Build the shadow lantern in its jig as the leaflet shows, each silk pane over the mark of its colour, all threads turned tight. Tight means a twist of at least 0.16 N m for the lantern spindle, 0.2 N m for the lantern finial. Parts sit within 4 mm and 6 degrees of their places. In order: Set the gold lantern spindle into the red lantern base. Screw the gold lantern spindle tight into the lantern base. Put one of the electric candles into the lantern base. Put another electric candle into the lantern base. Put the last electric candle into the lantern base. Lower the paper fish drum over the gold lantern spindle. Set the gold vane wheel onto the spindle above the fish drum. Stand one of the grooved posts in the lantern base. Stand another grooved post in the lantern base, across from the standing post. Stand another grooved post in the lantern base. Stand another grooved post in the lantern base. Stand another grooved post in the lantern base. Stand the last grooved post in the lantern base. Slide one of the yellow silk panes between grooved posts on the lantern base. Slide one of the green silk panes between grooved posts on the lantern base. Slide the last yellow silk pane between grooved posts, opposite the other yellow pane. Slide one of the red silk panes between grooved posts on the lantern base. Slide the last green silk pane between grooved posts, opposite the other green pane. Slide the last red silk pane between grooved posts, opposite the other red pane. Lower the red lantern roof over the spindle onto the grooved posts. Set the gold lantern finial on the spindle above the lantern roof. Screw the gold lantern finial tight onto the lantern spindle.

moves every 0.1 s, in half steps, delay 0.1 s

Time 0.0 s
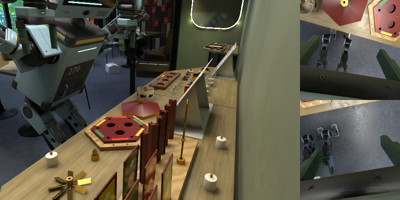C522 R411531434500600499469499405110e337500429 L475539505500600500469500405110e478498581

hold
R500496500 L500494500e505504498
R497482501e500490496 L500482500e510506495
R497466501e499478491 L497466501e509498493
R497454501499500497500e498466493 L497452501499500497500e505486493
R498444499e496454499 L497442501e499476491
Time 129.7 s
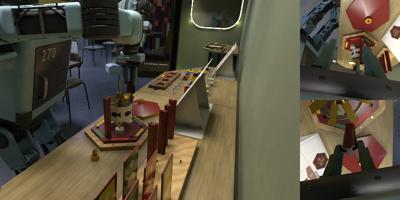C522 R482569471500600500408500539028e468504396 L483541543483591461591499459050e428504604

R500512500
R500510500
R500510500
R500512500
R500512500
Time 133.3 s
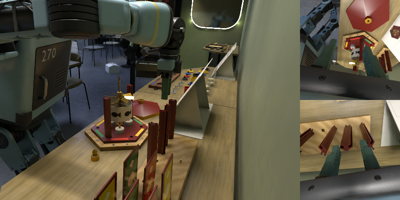C522 R517565421500600500533500595037e462502369 L483541542483591461591499459050e428504604

R504502495
hold
hold
hold
R500520500
R503538499
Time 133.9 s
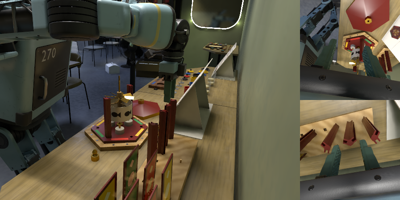C522 R518565420500600500537500593037e462502369 L483541543483591461591499459050e428504604

R503544499
R502536501
R500522500
hold
hold
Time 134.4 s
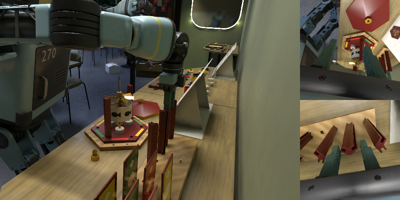C522 R519574420500600500537500593037e462507369 L483541543483591461591500459050e428504604

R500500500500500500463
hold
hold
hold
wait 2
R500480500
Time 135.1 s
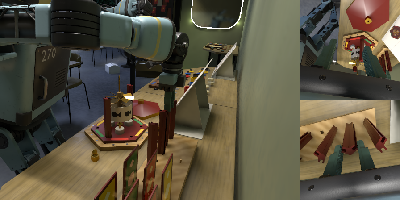C522 R519574420500600500537500593028e462507369 L483541543483591461591499459050e428504604

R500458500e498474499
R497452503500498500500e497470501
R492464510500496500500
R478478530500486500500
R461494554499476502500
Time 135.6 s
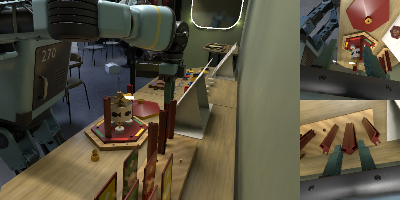C522 R518565421500600500535500594029e462502369 L483541543483591461591499459050e428504604

R442502581499464502500
R431504598500456500500e513492535
R429506604500454500500e515492546
R435506600500458500500e517496551
R450506575502468501500e514502544
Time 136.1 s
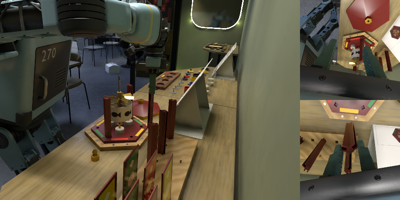C522 R501565445500600499499501600028e465501379 L483541543483591461591499459050e428504604

R467510549501478503500
R485502524
R495504507500496500500
hold
hold
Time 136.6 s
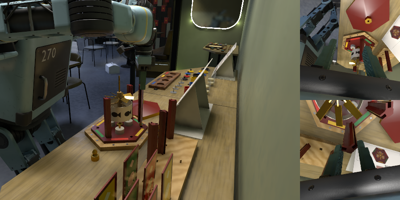C522 R495567454500600500485500599028e466501383 L483541543483591461591500459050e428504604

R503500499500502500500
R506500496500504500500
R506500496500504500500
hold
R500502500500502500500
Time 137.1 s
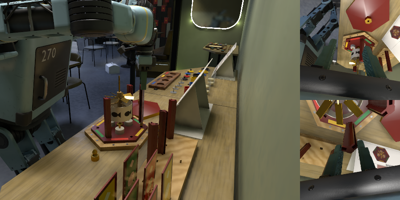C522 R496567453500600500487500599028e466502383 L483541543483591461591499459050e428504604

R500508500
R500512500
R500512500
R500510500
R500510500
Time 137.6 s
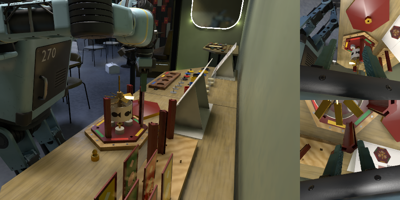C522 R496569453500600500488500599028e467503383 L483541543483591461591499459050e428504604

R500512500
R500512500
R500512500
R500510500
hold
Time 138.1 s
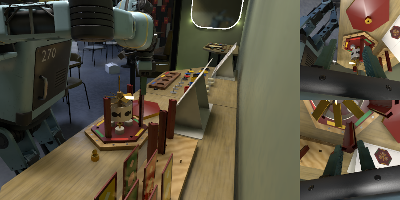C522 R496572453500600500488500599028e467505383 L483541543483591461591499459050e428504604

hold
R500500500500500500510
R500500500500500500509
hold
hold
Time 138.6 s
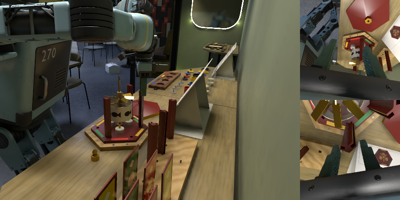C522 R496573453500600500488500599037e467505383 L483541543483591461591499459050e428504604

hold
hold
hold
hold
hold
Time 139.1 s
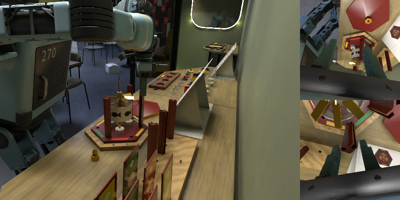C522 R496573453500600500488500599037e467505383 L483541543483591461591499459050e428504604

hold
hold
hold
hold
hold
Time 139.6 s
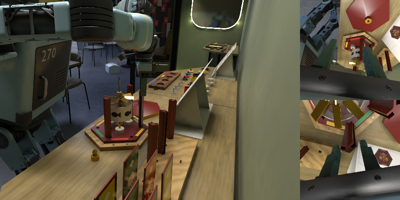C522 R496573453500600500488500599037e467505383 L483541543483591461591499459050e428504604

hold
hold
hold
hold
R500480500
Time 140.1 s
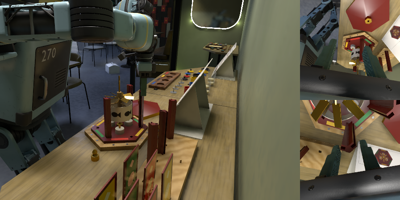C522 R496573453500600500488500599037e467505383 L483541543483591461591499459050e428504604

R500460500
R506462496500510500500
R512478492500526500500e497482497
R524488481500552500500e498484495
R536492473500574500500e496490492
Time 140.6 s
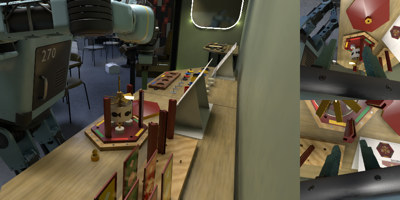C522 R498565451500600500508500600037e466500382 L483541543483591461591499459050e428504604

R543496465501590498500e497496490
R546496464499598497500e496494492
R546500462500602500500e498496495
R548498462501604498500e499496497
R548498462499602497500e499498497
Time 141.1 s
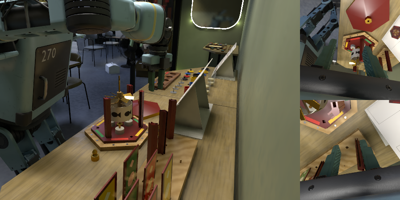C522 R509564443500600500578500563037e465499381 L483541543483591461591499459050e428504604

R544498461499600497500
R544498461501600498500
R543498465501594498500e500498504
R533504474500572500500e501498509
R522504482500548500500e502500507
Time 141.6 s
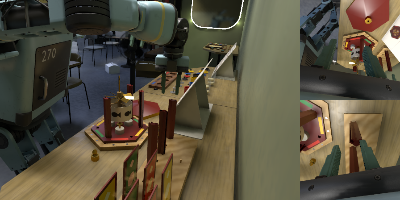C522 R521564433500600500598500479037e465500381 L483541542483591461591499459050e428504605

R510504491500524500500
hold
hold
hold
R500520500
R497540501
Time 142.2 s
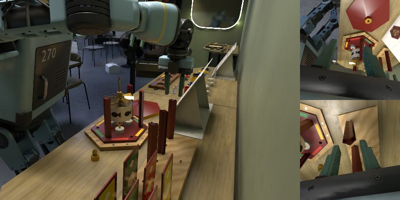C522 R523565431500600500593500463037e466500382 L483541543483591461591499459050e428504604

R497546501
R500538500
R500524500
hold
R500500500
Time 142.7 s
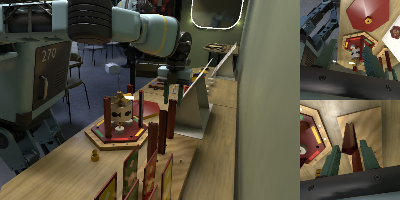C522 R523574431500600500593500463037e466505382 L483541543483591461591499459050e428504604

R500500500500500500463
hold
hold
hold
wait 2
R500480500
